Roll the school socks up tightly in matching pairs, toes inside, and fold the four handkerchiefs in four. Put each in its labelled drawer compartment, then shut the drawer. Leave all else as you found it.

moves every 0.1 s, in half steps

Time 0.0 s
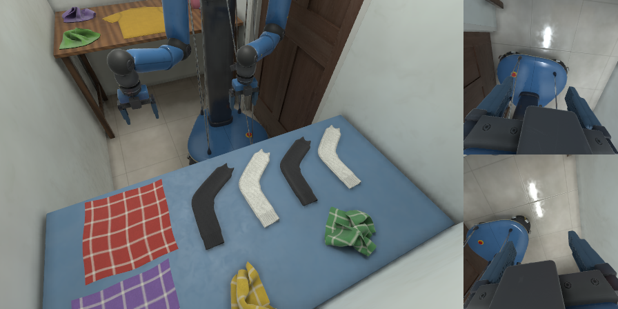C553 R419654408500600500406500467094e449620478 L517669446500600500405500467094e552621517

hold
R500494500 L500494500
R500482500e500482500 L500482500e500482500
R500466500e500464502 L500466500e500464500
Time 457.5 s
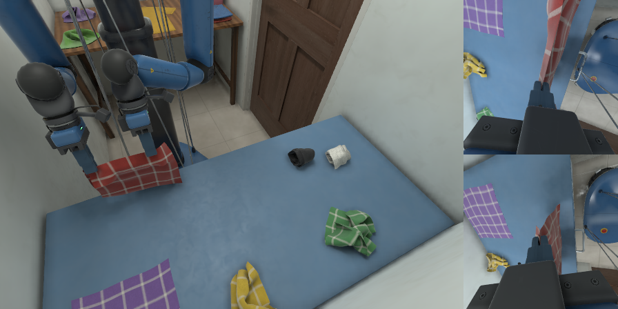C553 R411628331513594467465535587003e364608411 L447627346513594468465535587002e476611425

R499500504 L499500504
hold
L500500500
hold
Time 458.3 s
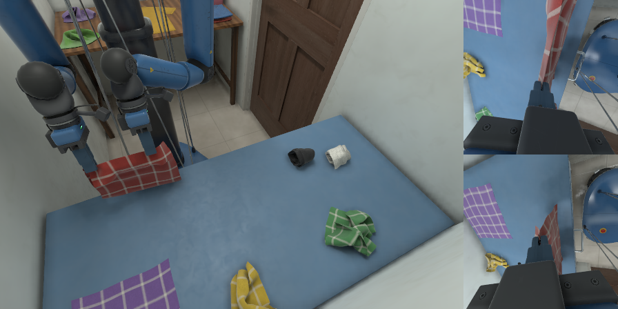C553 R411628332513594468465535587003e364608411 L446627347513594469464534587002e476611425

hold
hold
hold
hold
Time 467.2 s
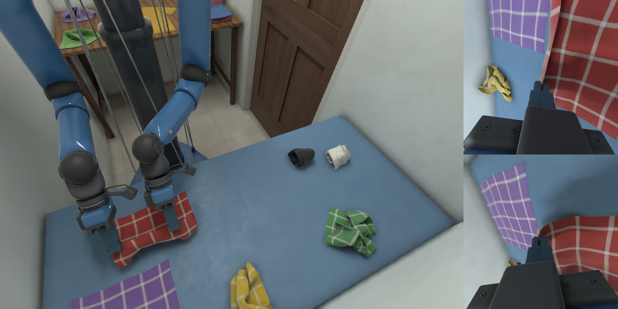C553 R429657289524577441471563572003e376611393 L464657303524577441471564571002e474609414

R507522481479500493500 L509522482482500491500
R509522482484500492500 L509522482485498495500
R505518487489500496500 L505516485489500496500
R502508494494500498500 L502508494
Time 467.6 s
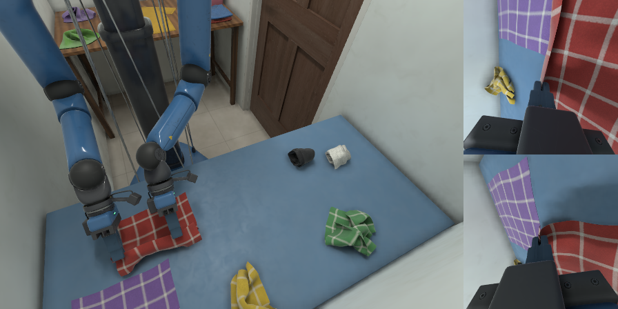C553 R430662286527570434473571565003e375611394 L466661300527570434473571565002e474610414

L502502501498500499500
hold
R500500500 L500500500
R502500501 L500500500
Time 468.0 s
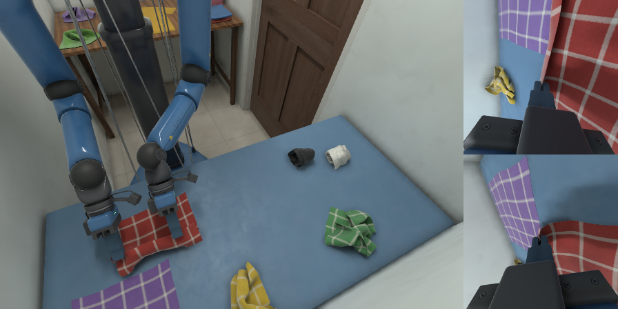C553 R430662286527569433474572564003e375611394 L466662300527570433474572564002e474610414

R508498503 L508498503
R517496506 L516496508
R526494509502500501500 L526494511502500501500
R533492514504500501500 L535494515
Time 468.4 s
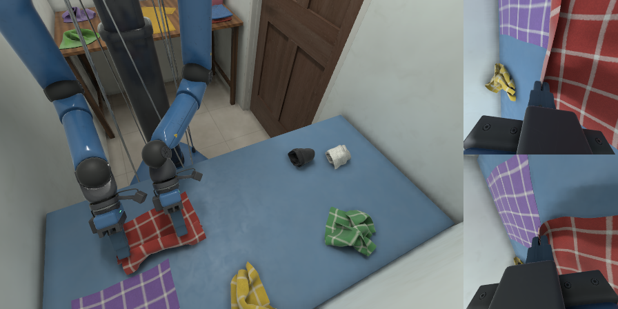C553 R434661287527570434474571565003e376611393 L470661301527570434473571565002e475610416

R541492517 L541496517504500501500
R544494518504500501500 L543494517
R546498519 L546496519
R549498518 L548498519502498501500
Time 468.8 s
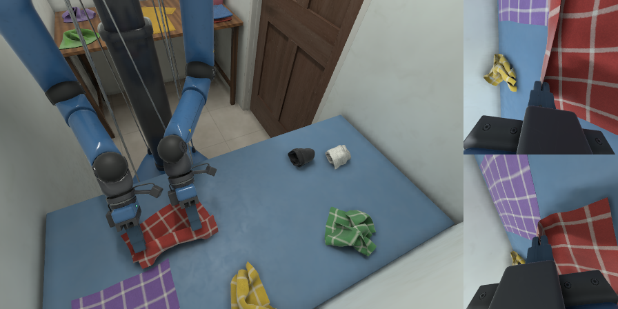C553 R445660291526572435473570566003e378611390 L480660305526572435473570566002e477610422

R552498521 L552500521
R557500525 L558500523
R560502524 L559500525
R560502524 L559500525
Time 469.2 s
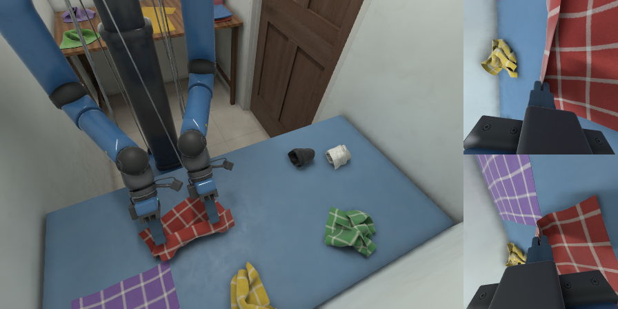C553 R457660296526572435473570566003e382610387 L493660310526572436472569567002e478611427

R555500524 L556502522
R549500522 L552502521
R541502517 L540502519
R529504515502500501500 L528504516
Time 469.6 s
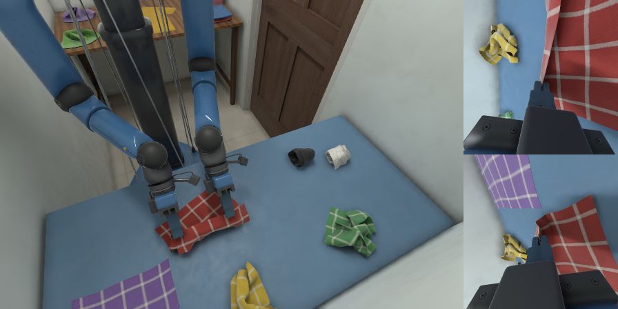C553 R467661300526572435473570566003e387610384 L502661314526572436472569567002e477611431

R516510510 L516508510502500501500
R506516506504500501500 L506514506504500501500
R501520504506500502500 L501520504504500501500
R499522504 L499522504504500501500
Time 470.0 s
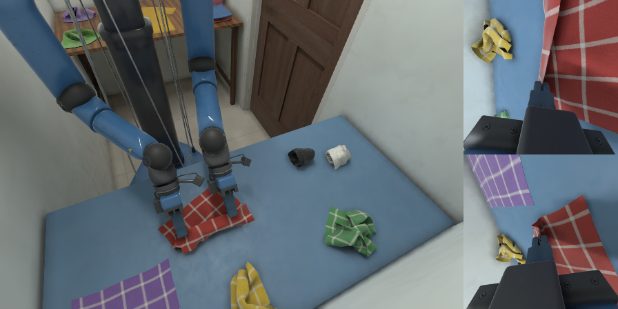C553 R469664301525574437472567568003e389609383 L505664316525574438472567568002e477611431

R499514502502498501500 L497514501
R499504502
L500500500
hold
R500498500 L500498500
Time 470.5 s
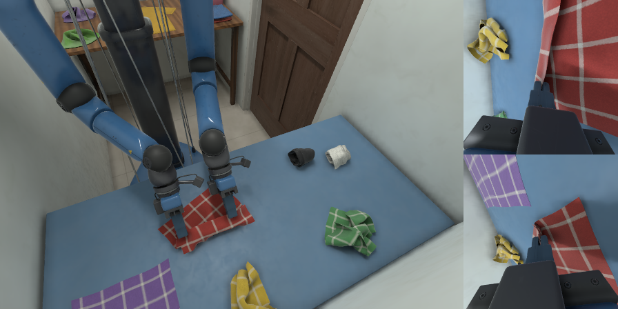C553 R469666302526574438472567569003e389609383 L504666316525574438472567569002e477611431

R500488500502500501500 L500488500502500501500
R499474502506502502500 L499474502506500502500
R499460504508502503500 L499460504508500503500
R498448506509500503500 L498450506509500503500
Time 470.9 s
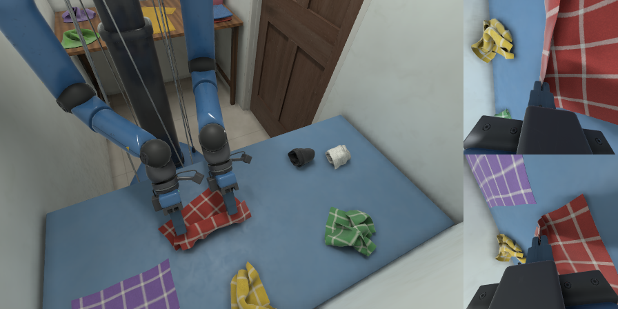C553 R469661302524577441471564571003e389609383 L504660317524577441471564571002e477611430

R497442509512500507500 L497442509511500504500
R495440513512500507500 L495440513513500505500
R495444515513500505500 L496444516513500505500
R493448521513502505500 L495448519513500505500
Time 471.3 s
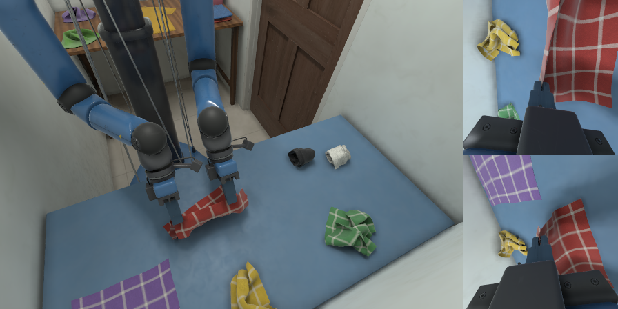C553 R468646306521584449469555577003e391609382 L503646320521583449469555577002e478611428

R490448533511502506500 L491450531513500505500
R489450543511500506500 L489450543511500504500
R487454553511500504500 L487454555511500504500
R485458558511500504500 L485458560511500506500
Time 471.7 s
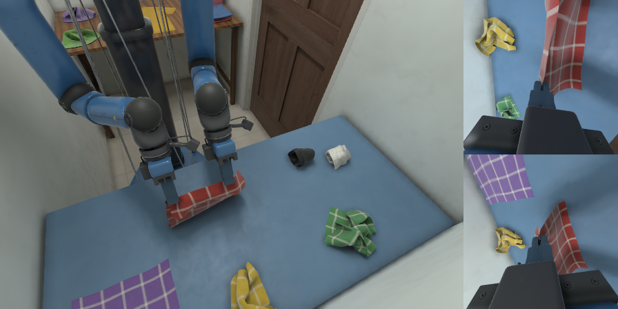C553 R465635316518588456467547582003e391609383 L501635330518588456467547582002e478611430

R482464562511500506500 L482462562511500506500
R482470562511500506500 L480468561511500504500
R480476561511500504500 L478476560511500504500
R479480558509502503500 L479482558509500503500
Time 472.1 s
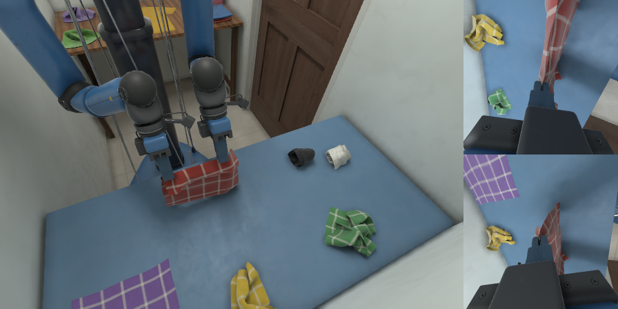C553 R461629329515592463466540585003e389609385 L496629344515592463466540585002e477610435

R479486554507502505500 L479486554508500503500
R478490549505500504500 L478490549506500502500
R481494540504500501500 L483494541504498501500
R487498529 L487498529504498501500
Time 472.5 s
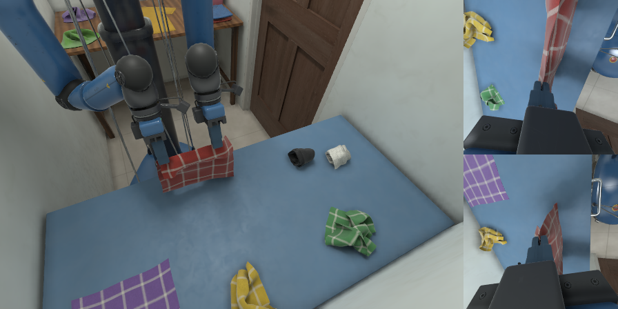C553 R457627339514593466465536586003e385610388 L492627354514593466465537586002e476609443

R495500515502500501500 L493500514
L499500504
hold
hold
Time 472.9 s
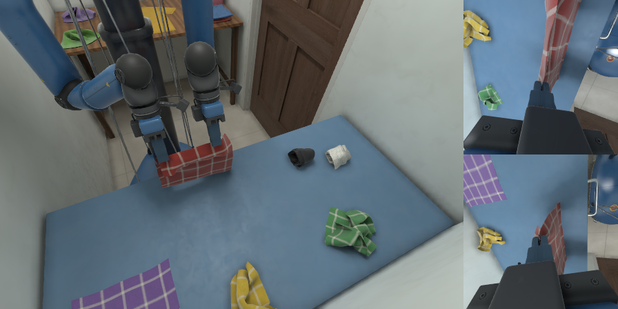C553 R456627340513593467465536587003e385610389 L492627355514593467465536586002e476609445

hold
hold
hold
hold
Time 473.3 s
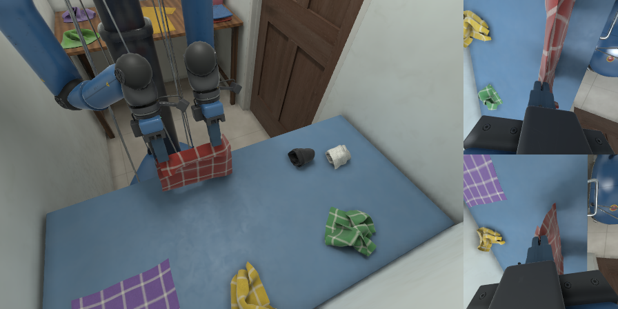C553 R456627341513593467465536587003e385610389 L492627355514593467465536586002e476609445

hold
hold
hold
hold
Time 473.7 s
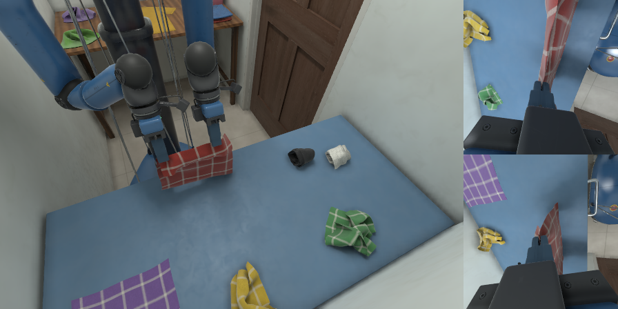C553 R456627340513593467465536587003e385610389 L492627355514593467465536586002e476609445

hold
hold
L501500498
R502504494 L502504494
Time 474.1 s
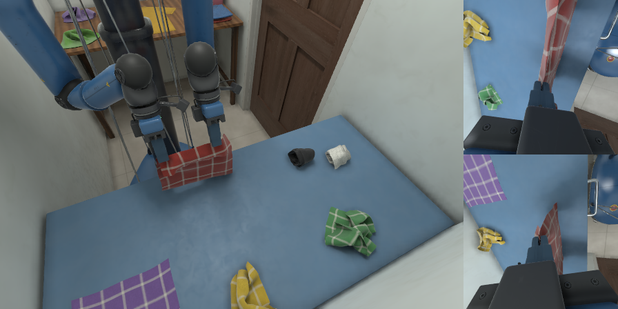C553 R457627340513593467465536587003e385610389 L492627355514593467465536586002e476609444

R505510487 L504510489498502499500
R507516479498500499500 L509518480
R509522474496498499500 L511524474497500501500
R511528470494498498500 L513528471494500500500
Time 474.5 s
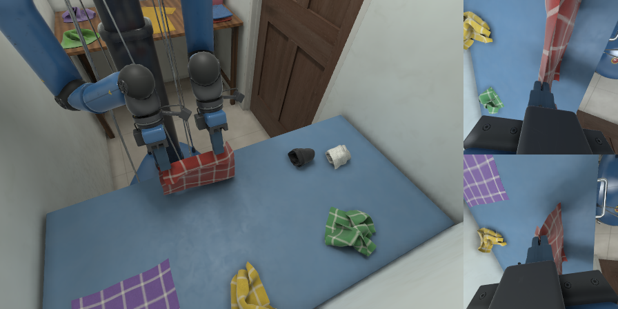C553 R458631336514593466465537586003e385610388 L494631351514593466465537586002e476610443

R513530469494500498500 L513530469492500497500
R513532469492500497500 L513532471493500495500
R513534469493500495500 L513532471492500497500
R511534470493500495500 L511534470492500497500
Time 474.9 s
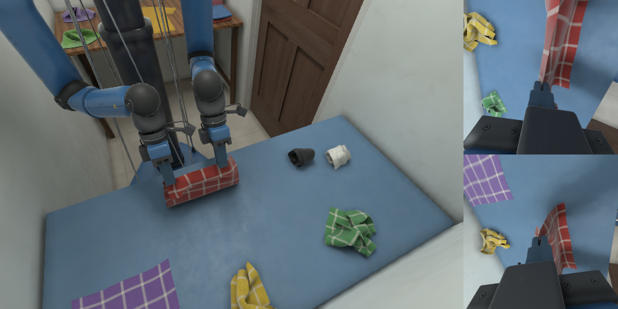C553 R461639328516591461466542584003e385610388 L497639343516590460466543584002e476610442

R511534470492500497500 L511536470492500497500
R513534471492500497500 L513536471492500497500
R515534471491500495500 L513534471492500497500
R513534471491500495500 L513532469491500495500
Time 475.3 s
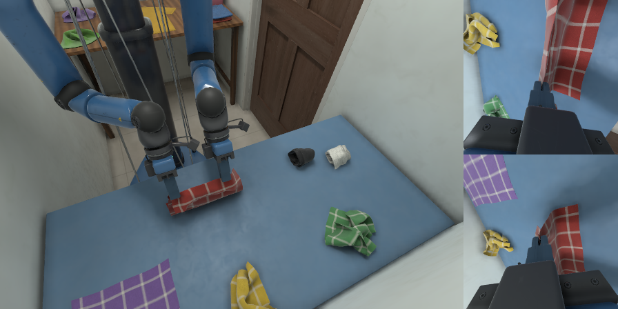C553 R464647322518588456467548581003e385610387 L500647336518588455467548581002e476610440

R511534470489500496500 L513532469489500494500
R513532469489500496500 L513534471489500496500
R513532469489500496500 L513534471489500496500
R513534469489500494500 L513532469489500496500
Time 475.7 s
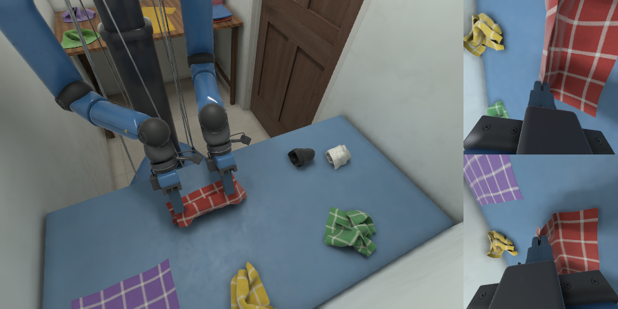C553 R467654315520584449468555577003e386610386 L502654330520584449469555578002e476610438

R513536471491500495500 L513534471491500497500
R512534472491500497500 L513534471491500497500
R512534472491500497500 L513534471491500497500
R509532474496498499500 L511532474496500499500
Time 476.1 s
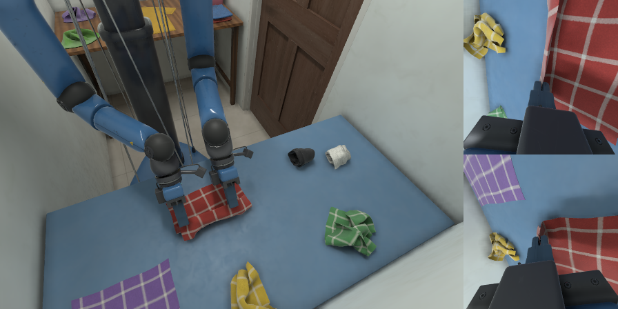C553 R470663308523579443470561573003e389609384 L505663322522579443470561573002e477610434

R509528476504500501500 L508528477504500501500
R509516482513500505500 L507516481513500505500
R507506488523500508500 L507506488523500508500
R503502491524500509500 L505502491524500509500
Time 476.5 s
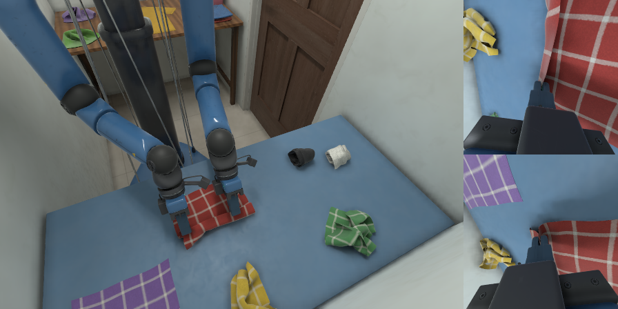C553 R471666304519586453468551580003e395608379 L507666318519586453468551580002e478611425

R503502492524500511500 L503502491524500511500
R503500491524500511500 L501502492526500511500
R503500491526500511500 L503500491526500509500
R504502489526500511500 L506500489524500511500
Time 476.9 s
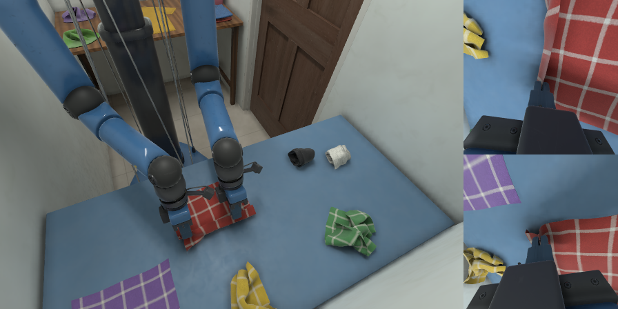C553 R472666302512595470464532588003e402604371 L508666316512595470465532588002e481609413

R507502486524500509500 L507502486524500511500
R509506480524500509500 L509506480524500509500
R511512474524500511500 L509512474524500511500
R512514472522500510500 L510516472522500510500
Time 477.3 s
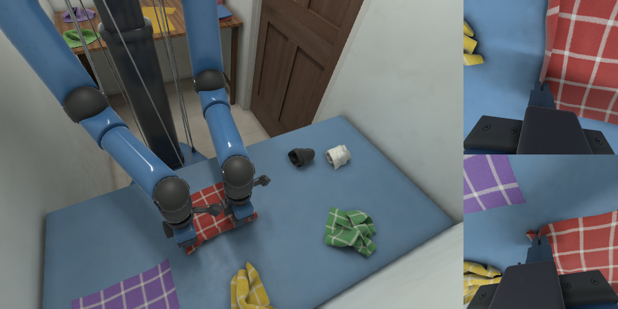C553 R474668298505599486463515592003e413596359 L509668312505599486463515592002e486605398

R511514474519500507500 L511514474519500507500
R507512479511500504500 L509512480513500505500
R505510487506500502500 L505512487508500503500
L502504494
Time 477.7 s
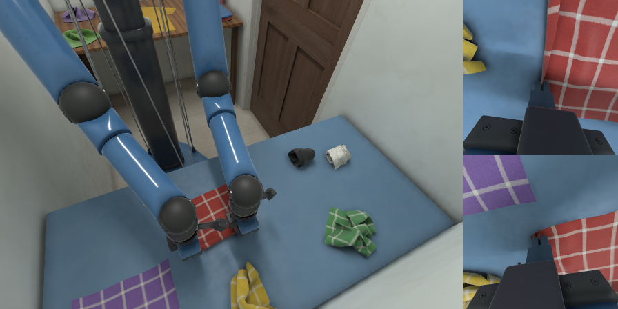C553 R476671293502600497462504593003e421585348 L511672307501600497463503593002e490599385

R501500498
R500500500500500500500
hold
R500500500500500500511 L501500498500500500512
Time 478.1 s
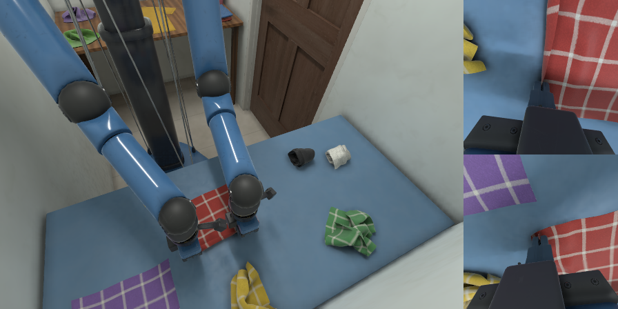C553 R476671293502600497462504593003e422584347 L511671307501600497463503593002e490599385

hold
hold
R498500499
hold
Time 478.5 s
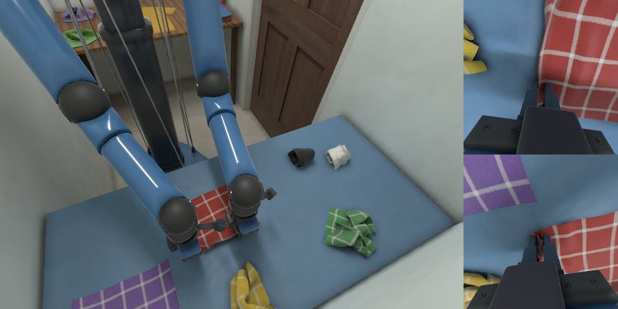C553 R476671293502600497462504593014e422584347 L511671307501600497463503593014e490599385

R500500500
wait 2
R500496500500500500507 L499496502500500500506
R499490502 L499490502
R499482504500500500516 L499482504500500500516
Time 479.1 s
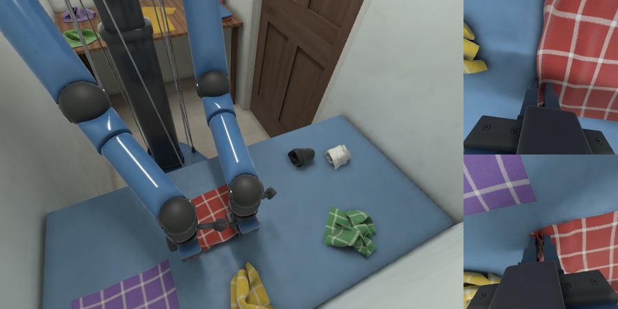C553 R476671293502600497462504593014e421585348 L511670307501600497463503593014e490599385

R497468508 L497468509
R495460513500500500520 L495460513500500500518
R491474518502498501500 L495474519500498500500
R488492521501496503503 L494492528502496501504
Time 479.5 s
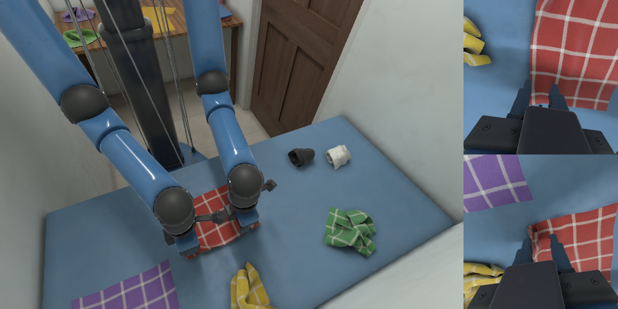C553 R475664295502600497462503592034e418590352 L510664310501600497462504593033e489601389

R487500525501496503500 L496500535502494501500
R484500528502496501503 L497502544502494501503
R480502533502496501500 L497502550
R479502535502494501504 L496500554502496501503
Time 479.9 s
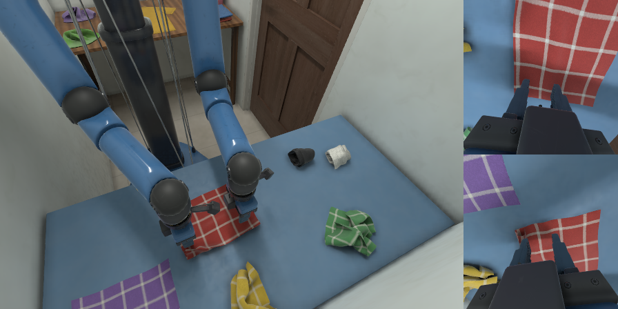C553 R471664301501600498459502591040e413595357 L510664319501600498459502591040e487605398

R477500534502494501500 L495500556501494503500
R478500532502496501503 L497502556501494503504
R480502533502496501500 L496504554502496501500
R480504531502496501503 L495504549502496501503
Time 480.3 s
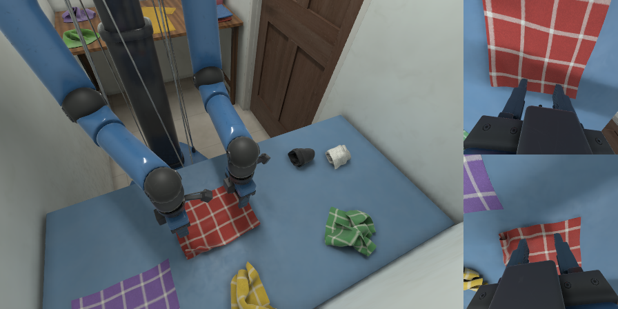C553 R466664309500600499455501589047e407600364 L509664332500600499455501589047e484608409

R484504528502496501500 L493502542502496501500
R486506527501496503500 L492504533502496501500
R490514522 L494514523
R495524515 L496524518
